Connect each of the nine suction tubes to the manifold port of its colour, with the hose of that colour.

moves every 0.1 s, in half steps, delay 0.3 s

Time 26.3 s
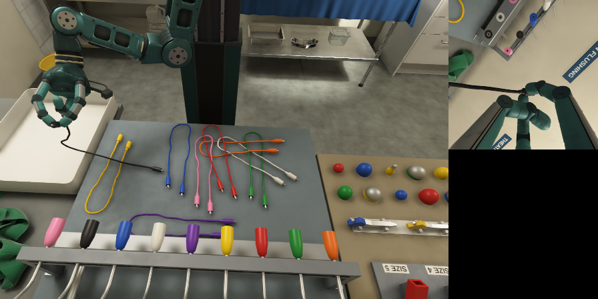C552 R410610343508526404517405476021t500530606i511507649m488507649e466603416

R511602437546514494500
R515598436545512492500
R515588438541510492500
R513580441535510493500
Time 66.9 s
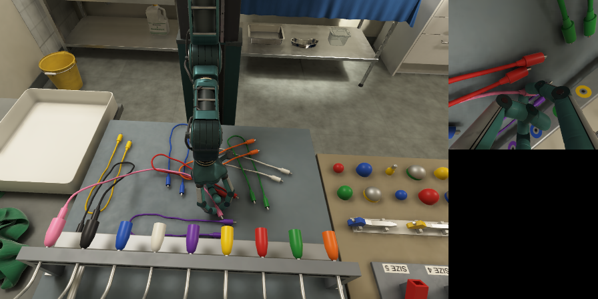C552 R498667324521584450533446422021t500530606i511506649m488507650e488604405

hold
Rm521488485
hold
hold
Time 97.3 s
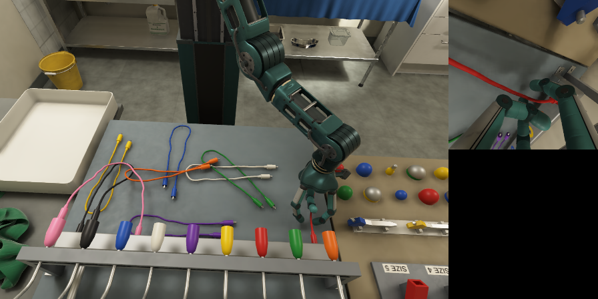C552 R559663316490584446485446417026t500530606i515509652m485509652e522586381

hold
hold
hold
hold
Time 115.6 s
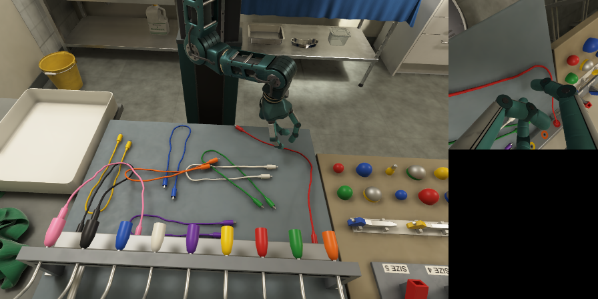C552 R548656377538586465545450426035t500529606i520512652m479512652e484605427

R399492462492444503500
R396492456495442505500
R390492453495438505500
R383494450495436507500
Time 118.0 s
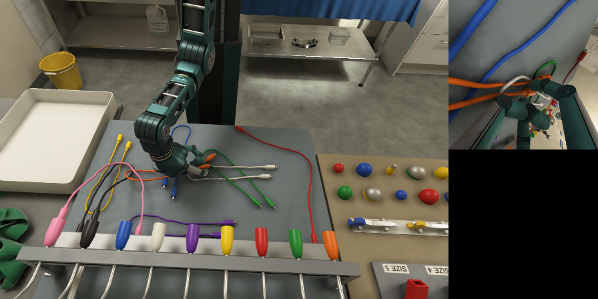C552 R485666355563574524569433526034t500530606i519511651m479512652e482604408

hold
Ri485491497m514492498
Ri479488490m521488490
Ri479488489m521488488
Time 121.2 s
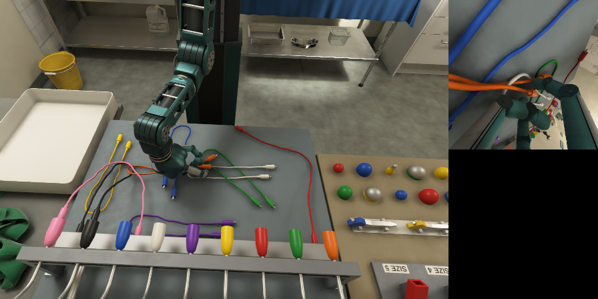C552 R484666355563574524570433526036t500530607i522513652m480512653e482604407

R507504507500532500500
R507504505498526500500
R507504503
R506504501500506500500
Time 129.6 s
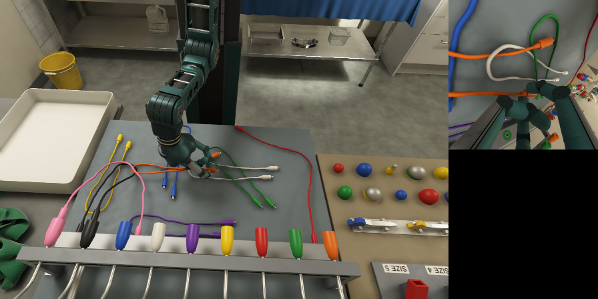C552 R490655349563578491577437495022t500530606i512507650m488507650e486605417

R519384515468518449500
R523384506467516451500
R526384499465512454500
R528384497463506456500
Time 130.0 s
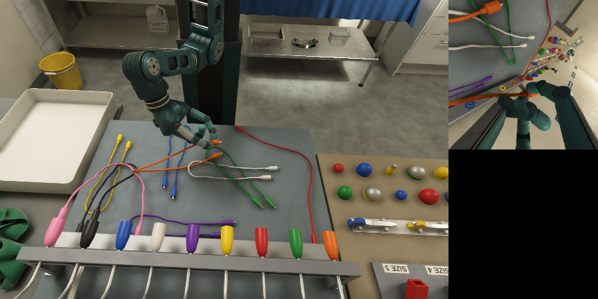C552 R493629353582547466549413498022t500530606i512507650m488507650e489606425

R528384495466502458500
R527382493468496461500
R523382494469490463500
R520380498473486466500
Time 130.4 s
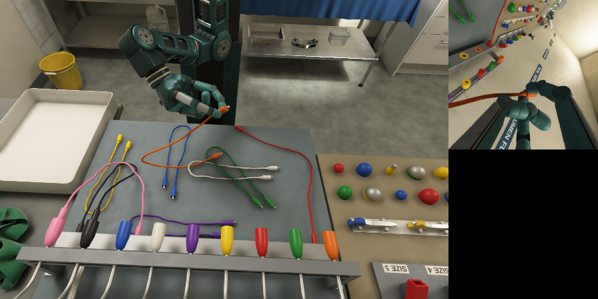C552 R499602353587507452518404519022t500530606i512507650m488507650e493605429

R515380503478482467500
R510382510482476469500
R507380517485472472500
R504380522489468474500
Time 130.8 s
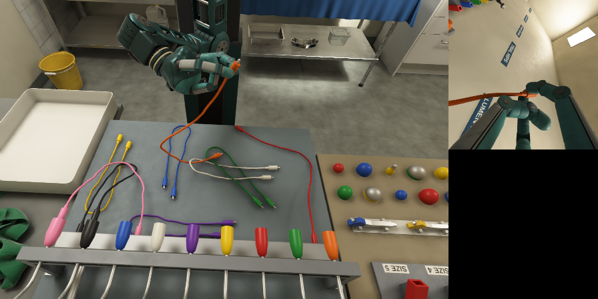C552 R504575352587474459491409540022t500530606i512507650m488507650e491605427

R503382526493464475500
R503382530500460476500
R506384533504456477500
R521398539511450480500
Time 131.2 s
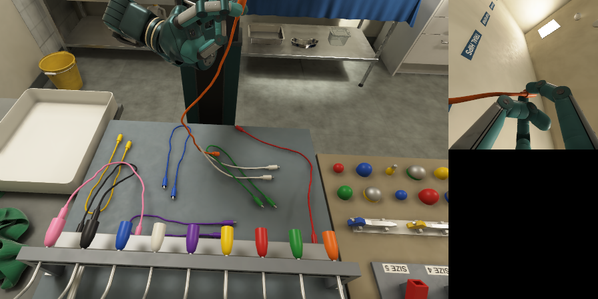C552 R506549357586452481465418545022t500530606i512507650m488507650e481605415

R539420544517444485500
R564478539523450492500
R583538531524462500500
R586576523522476508500
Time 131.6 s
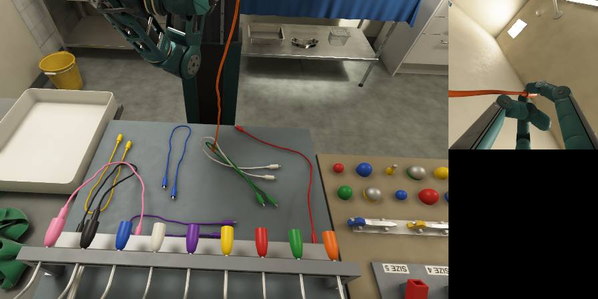C552 R508524365579439506440425527022t500530606i512507650m488507650e472600398

R578594514517488513500
R568602506511498518500
R559604499510504523500
R556606494511510524500
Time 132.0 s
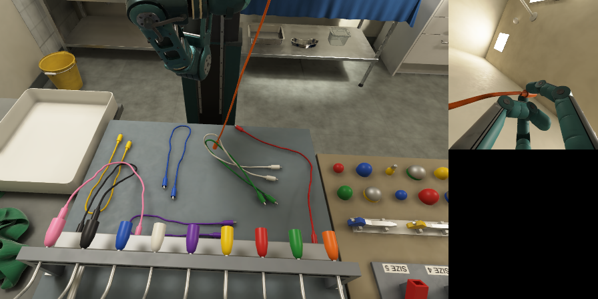C552 R524528373574436518436424494022t500530606i512507650m488507650e481603402

R555608488509514525500
R552610486507516529500
R546610485508520533500
R539610483507526535500
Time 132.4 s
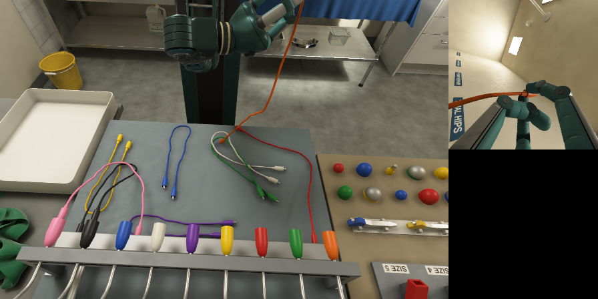C552 R538551373583445512447416488022t500530606i512507650m488507650e487605418

R533610478507530539500
R527608469510534543500
R523606461512540545500
R518598452515546546500
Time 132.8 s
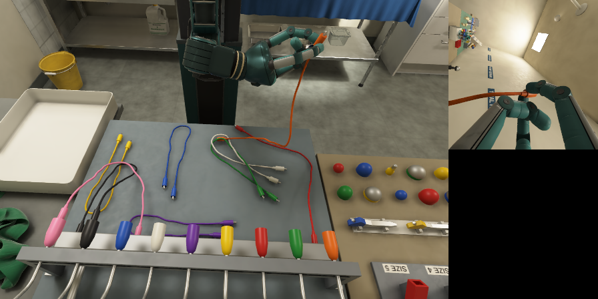C552 R549576369594465496465407490022t500530606i512507650m488507650e487605430

R514586445515550546500
R511572439516552544500
R510562435520552541500
R509554429523552538500
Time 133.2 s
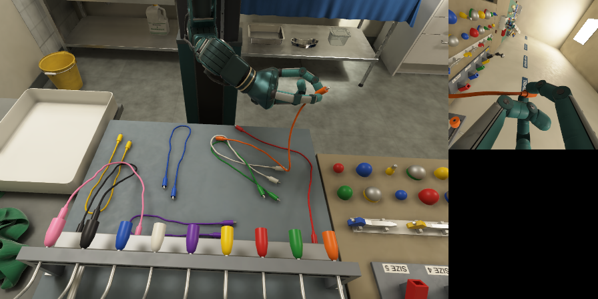C552 R555600360594498467493401487022t500530606i512507650m488507650e484604438

R509550425527554536500
R508548423530556531500
R510546421532556529500
R509544419535554526500
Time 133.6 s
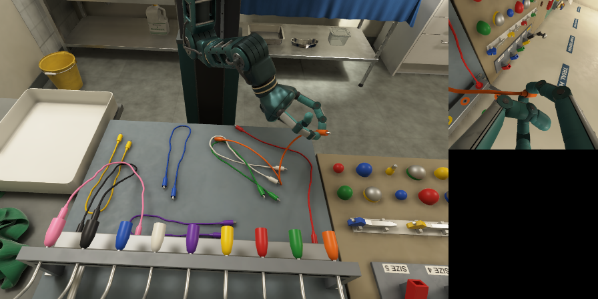C552 R556616345571531437516406471022t500530606i512507650m488507650e485605428

R509542417537554522500
R509538415535550516500
R507536417535546512500
R504528432528536507500
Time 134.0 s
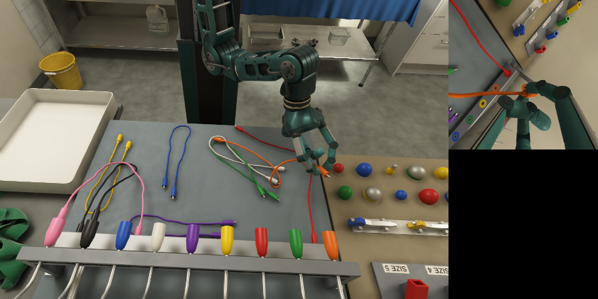C552 R558627328532560426517420443022t500530606i512507650m488507650e502603406

R501516451517522505500
R499508472509512502500
hold
hold
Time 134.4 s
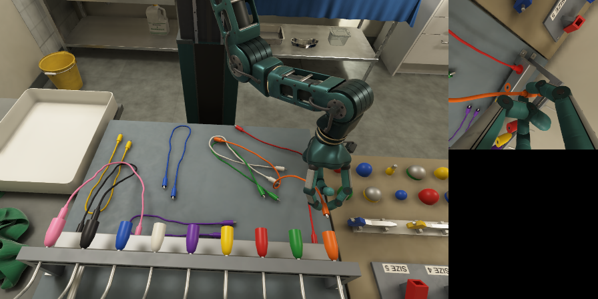C552 R558635310502578438501438422022t500530606i512507650m488507650e518590384

hold
hold
R499500494
R500500488
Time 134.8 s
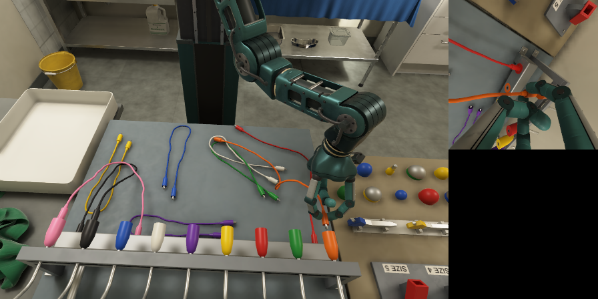C552 R558636307497580441497441420022t500530606i512507650m488507650e520586380

R499500486
R497500486
R497498486
R499496484
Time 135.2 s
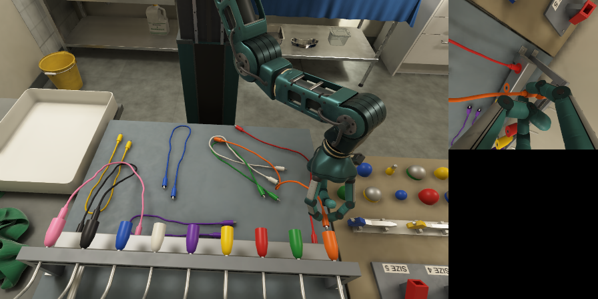C552 R558636306497580441497440420022t500530606i512507650m488507650e520586379

R500498478
R501500473
R498500476500500498500
R494500481
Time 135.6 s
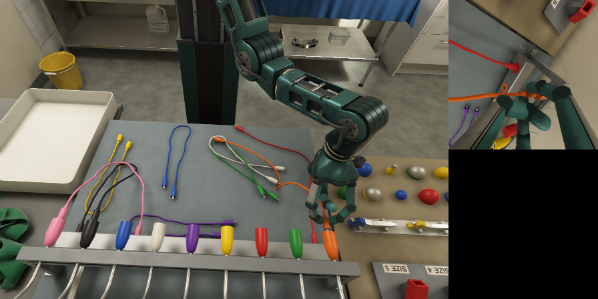C552 R558636304497581441497441419021t500530606i512507650m488507649e521584377

R494500489
R497500496498502500500
R497500496
R497500496t500500501
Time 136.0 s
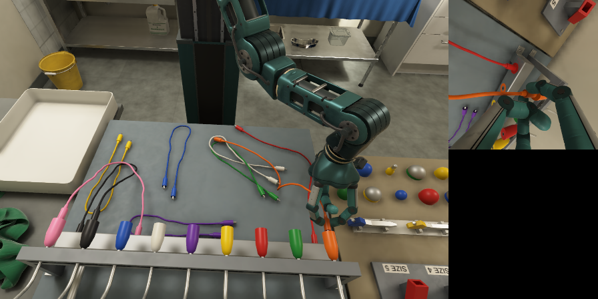C552 R558636303498581441498441419021t500530606i512507650m489506649e521583376

hold
hold
R497500496
R500498498
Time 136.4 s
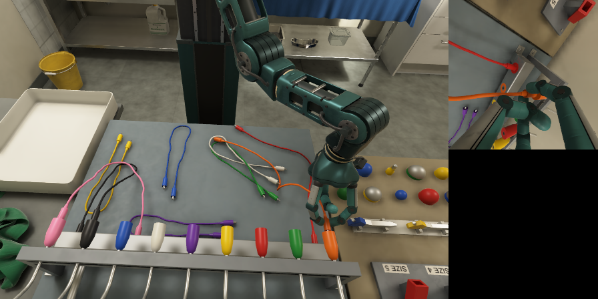C552 R558636303498581441497441419022t500530606i512507650m489507649e521584377

R499498492
R498498488
R499498482
R498498480
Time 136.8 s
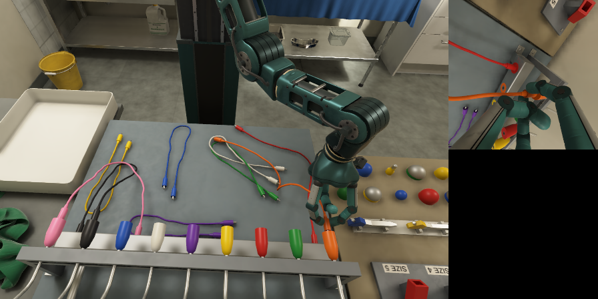C552 R558636303498581441497441419022t500530607i512507650m489507649e521584377

R498498488
R499500496
R499502496
R499500496
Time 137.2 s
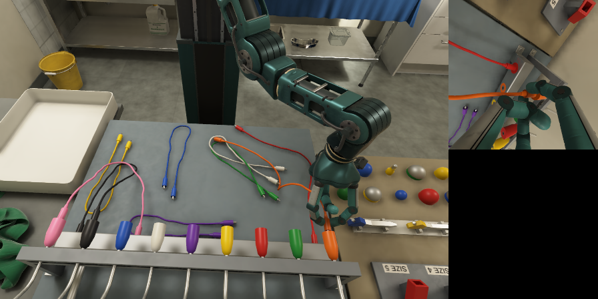C552 R558636303498581441497441419021t500530607i512507650m489506649e521583376

hold
hold
Ri496498496m504498496
Rt500500499i511506498m489506498
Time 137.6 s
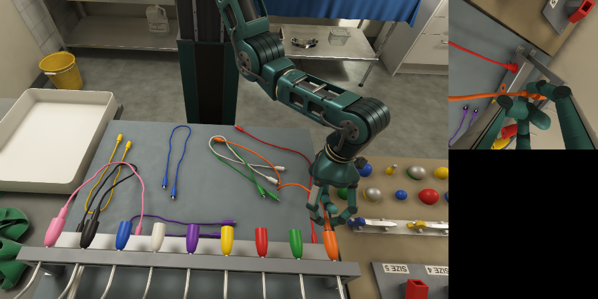C552 R558636303498581441497441419022t500530607i512507650m489507649e521584377

hold
Ri511506497m489506497
Rt500500501i507504502m492505502
R500500502t500500501i501500504m498501504
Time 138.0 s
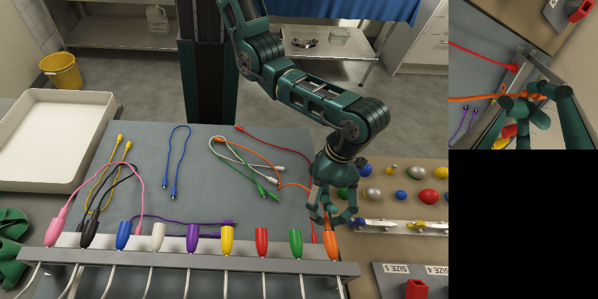C552 R558636303498581441497441419024t500530607i514508648m487508648e521584376

Ri497498504m503498504
Ri496498503m504498504
Ri497498502
hold
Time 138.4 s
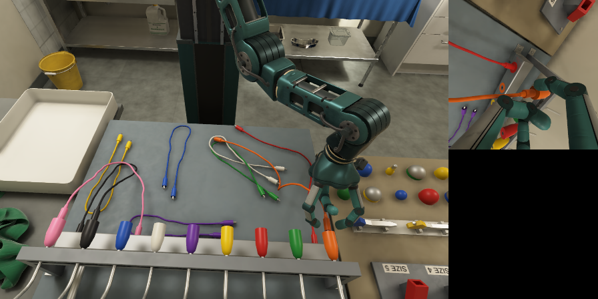C552 R558636303498581441497441419042t500530607i525514649m475514648e521583376

hold
hold
R501494516500504500500
R503490528500506500500
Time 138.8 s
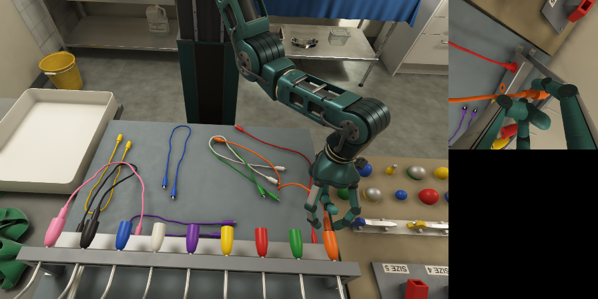C552 R558636303498581441497441419036t500530607i521512653m479512652e521584376

R504494522
R501498508500502500500
hold
hold
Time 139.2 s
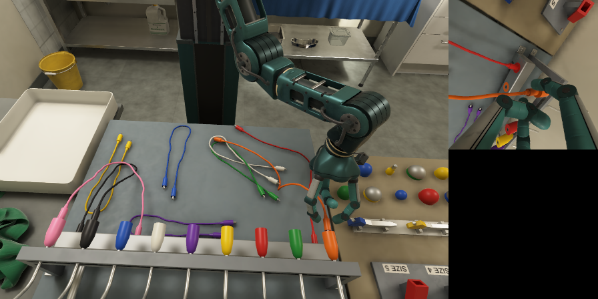C552 R559635306496581441495441420035t500530607i521512653m479512652e521585379

hold
hold
Ri485491497m515492498
Ri478488489m521488489
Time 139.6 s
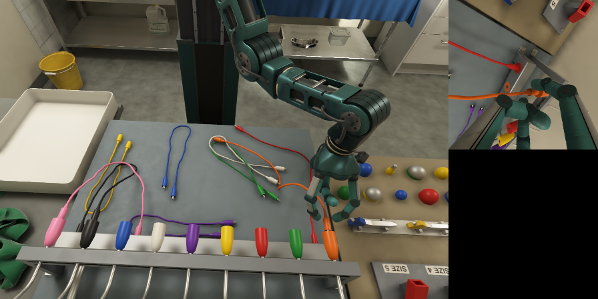C552 R559635307496581441494441420035t500530607i521512653m479512652e521586379

Ri478487487m522488487
Ri480489485m520488485
Ri480488484m520488484
Ri480488484m520488484
